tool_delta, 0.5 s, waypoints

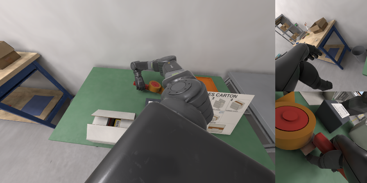R 38 665 517, 1 100 0, 32 -1 -95, 0, tips 52 35 121, 20 31 86, 5 30 83, -8 25 79, -18 29 75. L -569 299 -36, -21 95 23, 63 32 -71, 80, tips 15 1 125, 21 -94 125, 4 -95 125, -12 -95 122, -28 -96 106. Base. Head -52 53. Camera 681, 0 80 60, 100 0 0

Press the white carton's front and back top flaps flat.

R489483422506489515500t490504503i500499499m500499495r499500495l502499497 L500500500500500500499t500500500i500499500m500500500r500500500l500500500 B500500500
